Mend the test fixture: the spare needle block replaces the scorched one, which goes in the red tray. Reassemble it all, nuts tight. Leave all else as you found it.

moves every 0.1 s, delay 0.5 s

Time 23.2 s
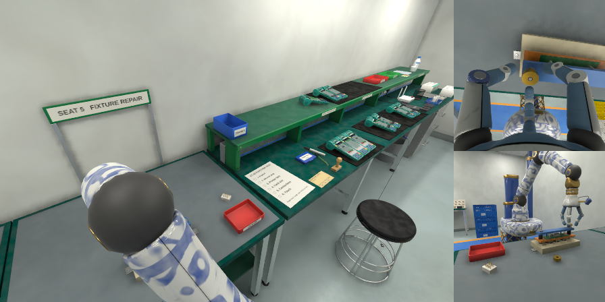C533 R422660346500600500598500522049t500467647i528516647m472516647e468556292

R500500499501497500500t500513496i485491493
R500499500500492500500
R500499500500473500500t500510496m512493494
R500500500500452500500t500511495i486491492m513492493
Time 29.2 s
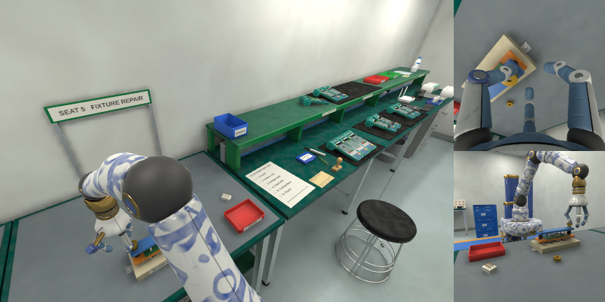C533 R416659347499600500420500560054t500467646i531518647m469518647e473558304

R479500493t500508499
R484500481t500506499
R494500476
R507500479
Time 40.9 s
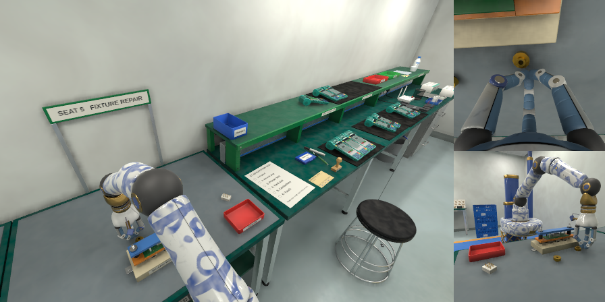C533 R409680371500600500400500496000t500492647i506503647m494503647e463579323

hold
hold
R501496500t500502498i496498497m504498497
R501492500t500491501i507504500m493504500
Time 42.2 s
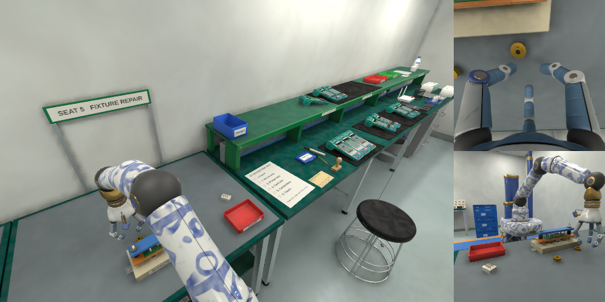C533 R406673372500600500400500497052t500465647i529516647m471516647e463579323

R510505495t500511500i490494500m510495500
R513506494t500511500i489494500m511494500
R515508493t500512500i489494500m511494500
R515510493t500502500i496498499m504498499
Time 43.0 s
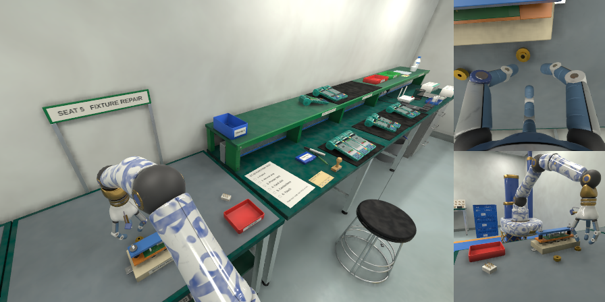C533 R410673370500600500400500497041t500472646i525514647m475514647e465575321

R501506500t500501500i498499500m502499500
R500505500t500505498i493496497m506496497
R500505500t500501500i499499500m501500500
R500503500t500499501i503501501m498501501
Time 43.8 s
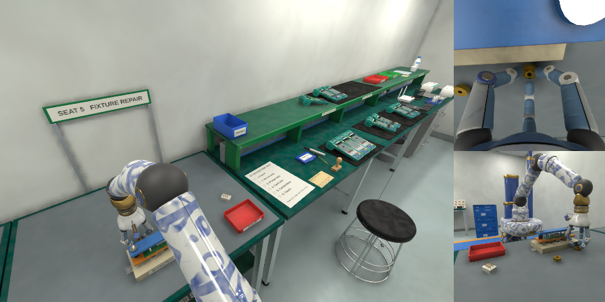C533 R415680368500600500400500497020t500480645i515509645m485509645e467574322

R500501500t500510500i492495500m504498500
Rt500505500i496498500m504498500
Rt500505500i496498500m504498500
Rt500501500i500501500m504498500
Ri499500500m502499500
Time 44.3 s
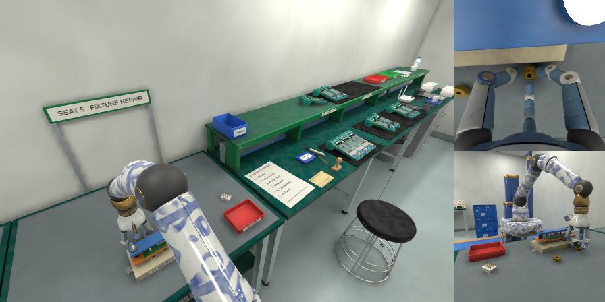C533 R415681368500600500400500497027t500478646i519511646m482511646e467575322

Rt500503498i495497497m504497497
R499500500t500506497i490494495m508495495
R496500502t500506497
R493500503
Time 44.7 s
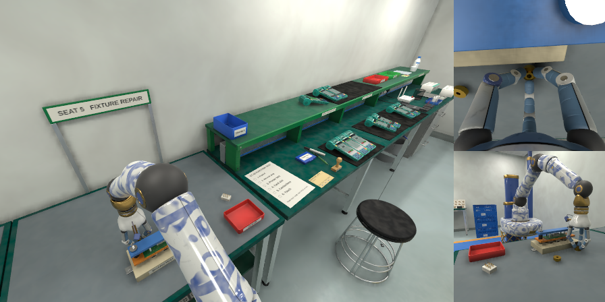C533 R415681368500600500400500497016t500485647i514508647m486509646e467575322

R490500505t500505498i492496496m506496497
R489499506t500504498i493497497m505497497
R488500506
R488499505
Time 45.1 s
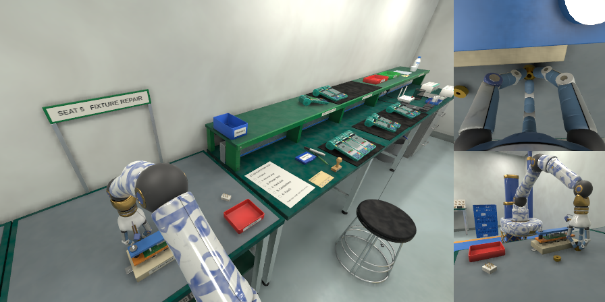C533 R415681368500600500400500497014t500486646i514508647m486508646e467575322

R489499505500500500500
R492500505
R495500503
hold
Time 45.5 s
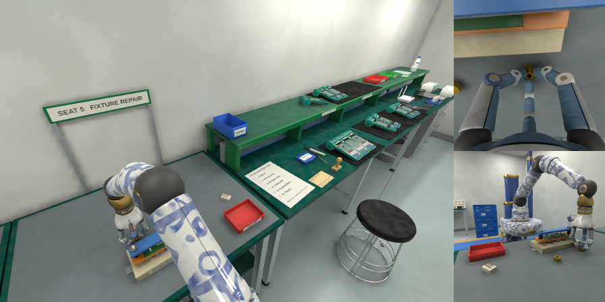C533 R411681370500600500400500497014t500486646i514508647m486508646e464578323

hold
hold
R500499500t500500499i497499498m502499499
R500498500t500482502i513508501m487508502
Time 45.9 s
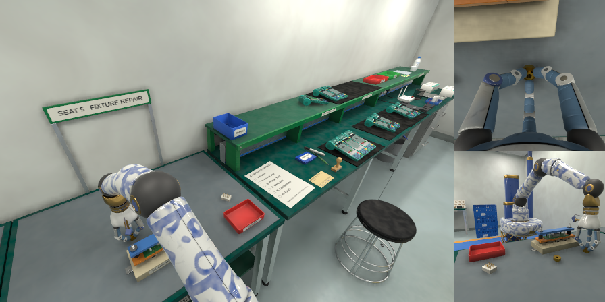C533 R407681372500600500400500497014t500486646i514508647m486508646e462582324

Rt500464502i530518501m470518502
R500498500t500459500i536521500m465520500
R500493500
R501485500500502500500i514508498
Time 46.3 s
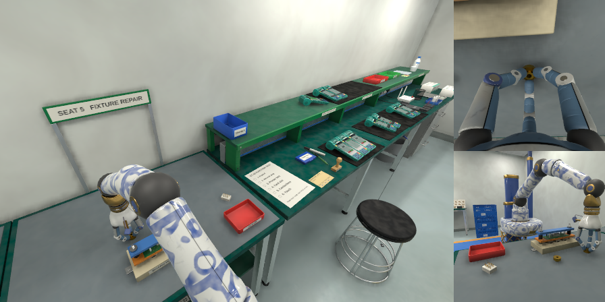C533 R406681372500600500400500497015t500486646i514508647m486508646e461582324

R504474499500510500500
R509466497500519500500t500499500
R519462494500525500500
R530463491499528500500
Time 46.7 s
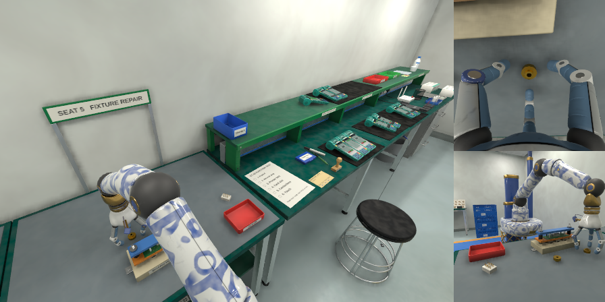C533 R406680372500600500400500497081t500450648i541524648m459524648e461582324

R539469488499530500500
R544477487500530500500
R545486486500529499500
R544495487499527499500
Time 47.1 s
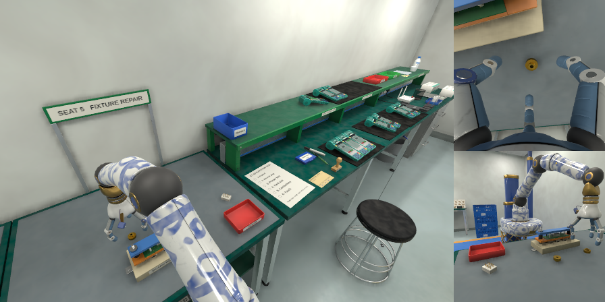C533 R409668371500600500401500516099t500442646i550529647m450529647e464576321

R534509490499525499500
R523522494499521499500
R511533497499512500500
R504538499
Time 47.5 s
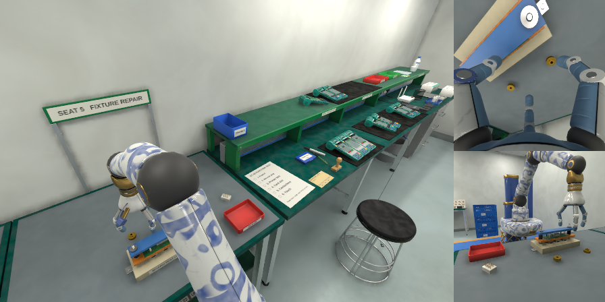C533 R426656366499600501418499557100t500442646i550529647m450529646e474562312

R500532500
R500521500
R501510500
R500503500
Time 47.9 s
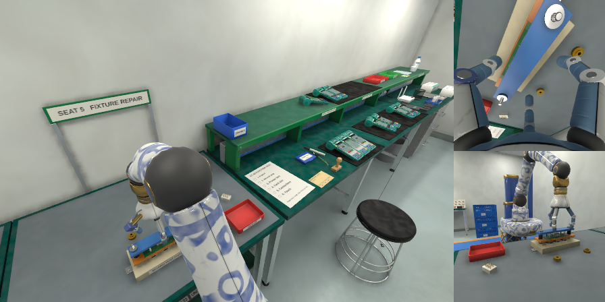C533 R438662362500600500442500581100t500442646i550529647m450529646e480556306

hold
hold
Rt500504500i498498500m503499500
R500499500t500510500i493496500m508496500
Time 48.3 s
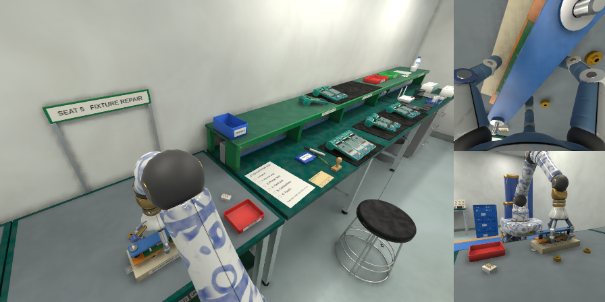C533 R439674362500600500442500582100t500442646i550529647m450529646e476560311

Rt500512500i490494500m511494500
R500499500t500509500i490494500m511494500
Rt500494500i490494500m510494500
R500499501500501500500t500501500i499499500m501499500
Rt500506499i495497499m504497499
Rt500516498i488493497m511493497
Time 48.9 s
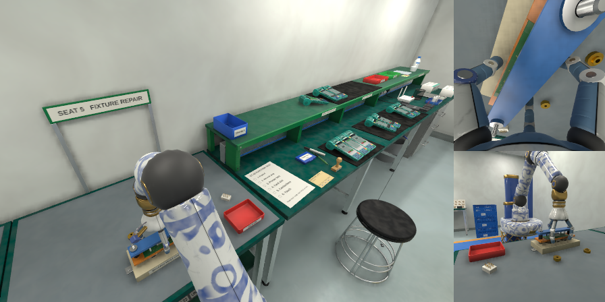C533 R439674362500600500442500582094t500446647i548528647m452528646e476560311

Rt500517497i484491496m516491496
R500500500t500516498i487492497m514491497
Rt500519497i491491497m511490497
Rt500519497i494490498m507489498
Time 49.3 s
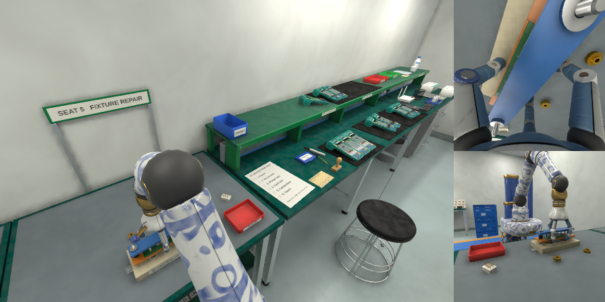C533 R439674362500600500443500582076t500448647i538522647m463522647e476560311

Rt500518497m505489498
R499499500i495489498m505488498
R500495500
R500489500
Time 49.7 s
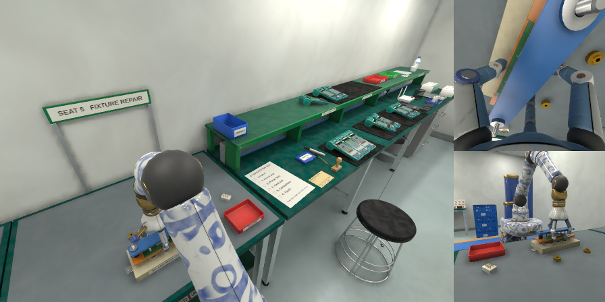C533 R439674362500600500443500582064t500452646i530520645m471521645e476560311

R500483500i496488498m505487497
R500478500
R500474500
R500473500m504487497
R500474500
R500475501i497488497m503487497
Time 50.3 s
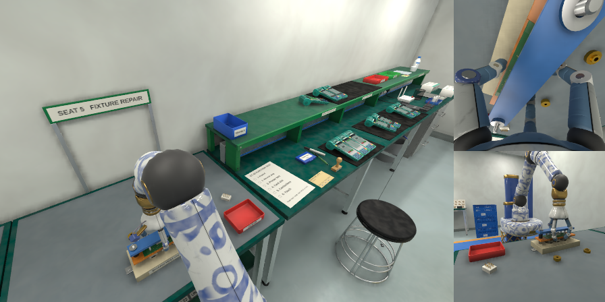C533 R439672362500600500443500582063t500452646i529520645m471520646e477559310

R497477504
R493479510i498488498m502487498
R488485518
R483490525
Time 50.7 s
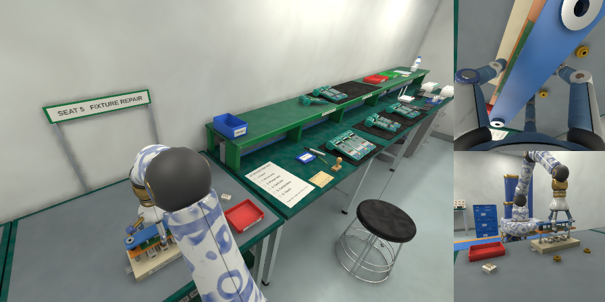C533 R439662362500600500443500582063t500451646i530520646m471520646e480556306

R479496531
R477500534
R478507533i499487498
R480515529501500500500
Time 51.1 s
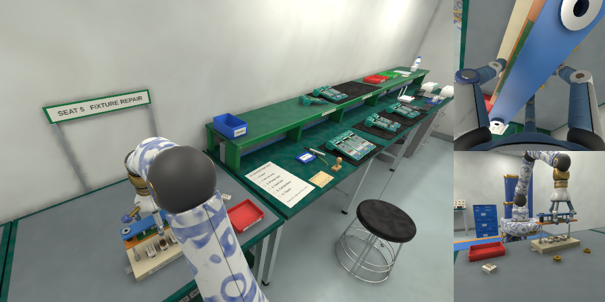C533 R437652364500600500443500582064t500451646i530519645m471519645e481555305

R484526522
R489534515
R494538509
R498538504
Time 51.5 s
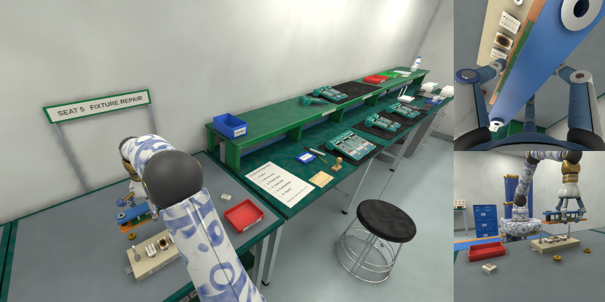C533 R429650377500600499443501582064t500451646i530519645m470519646e474563314

R500533501
R500527500
R500521499
R501516499
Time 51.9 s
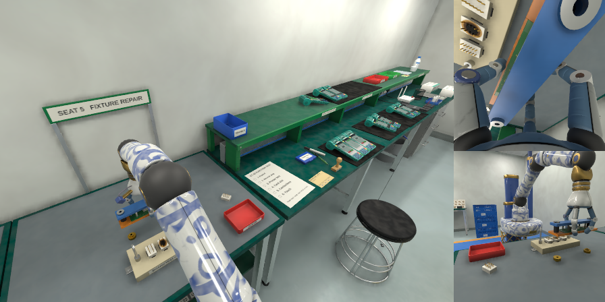C533 R422661387501600500443501582064t500451646i530519645m471519646e468576324

R501510500
R500506500
R500503500
hold
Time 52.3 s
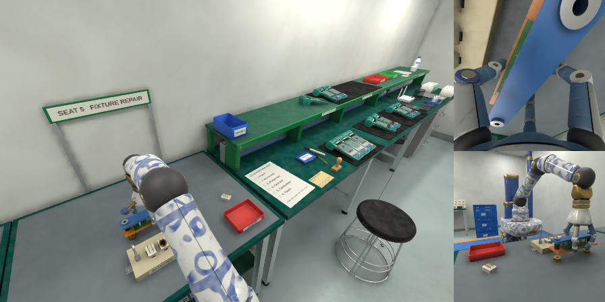C533 R421676388500600500443500582064t500451646i530519645m471519646e465582327

hold
hold
R500499500
hold
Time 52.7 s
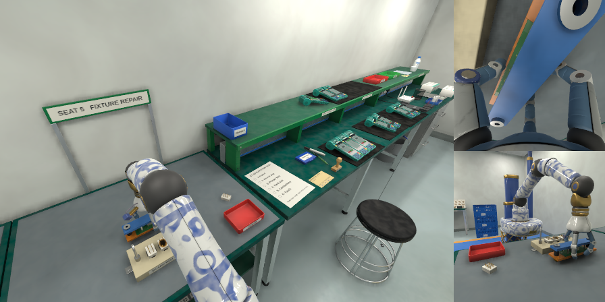C533 R421681388500600500443500582064t500451646i530519645m471519646e464584328

hold
hold
R500500500t500517498i498491499m502490498
R500502500500499500500t500507499i499496499m501496499
Rt500499500i501500500m499500500
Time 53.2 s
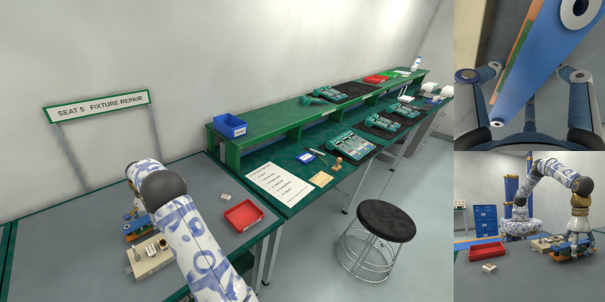C533 R421681388500600500443500582064t500451646i530519645m471519646e464584328

R500502500500500500500t500499500i501500500m499501500
Rt500499500i502501500m498501500
R500500500t500499500i503501500m497501500
R500494500t500496500i506502500m495502500
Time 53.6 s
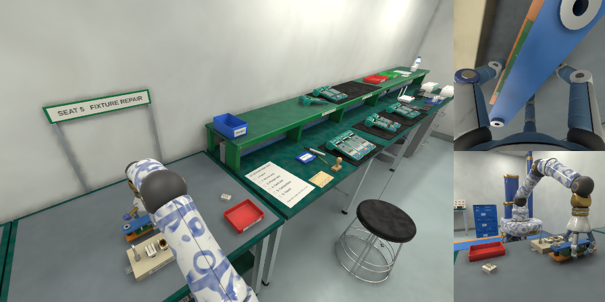C533 R421681388500600500443500582064t500451646i530519646m471519646e464584328

R501488500t500490500i517508501m484507501
R501478499t500490500i516508501m483508501
R501470498t500495500m486506501
R504466493t500501500
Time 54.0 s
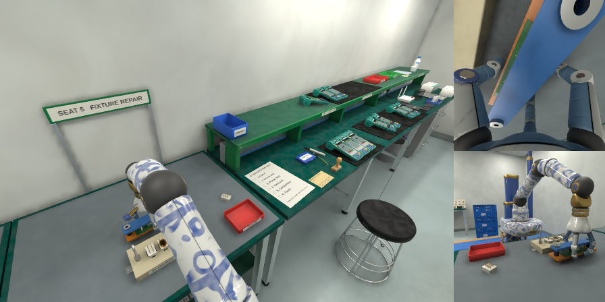C533 R421682388500600500443500582067t500448646i531520645m470521645e464584328

R510467486t500503500
R518475474t500504500
R524485465
R526493461
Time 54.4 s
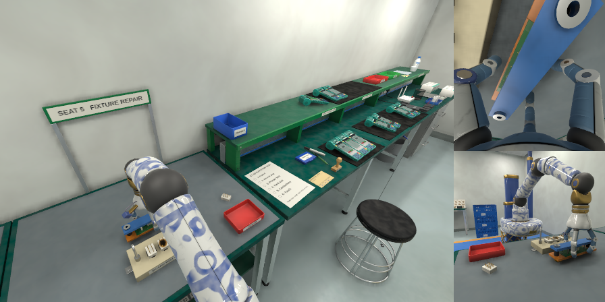C533 R422677388500600500443500582091t500440647i544526647m458526647e465582327

R526498462
R521501470
R516501478
R509501488
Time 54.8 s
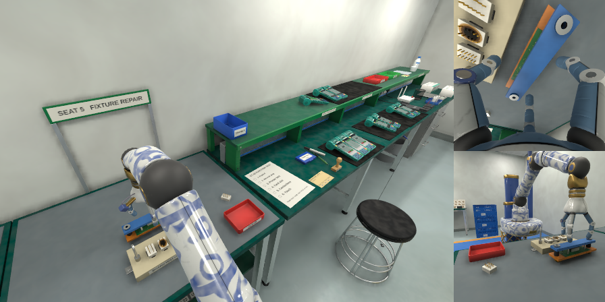C533 R426664381500600500443499582099t500441647i549529646m451529647e470570320

R503500496
hold
hold
Ri492495500m508495500
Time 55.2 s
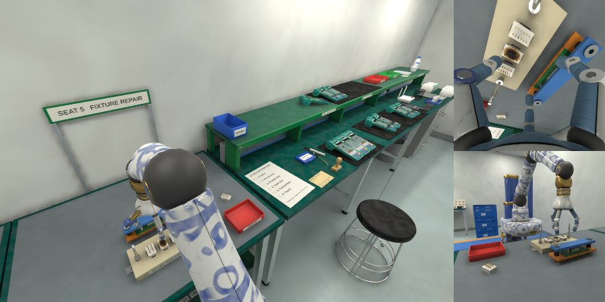C533 R436662366500600501443499582098t500442647i549529646m451529647e478558309

Ri493496500
Ri494496501
Ri495497501m506497501
Ri495497501m505497501
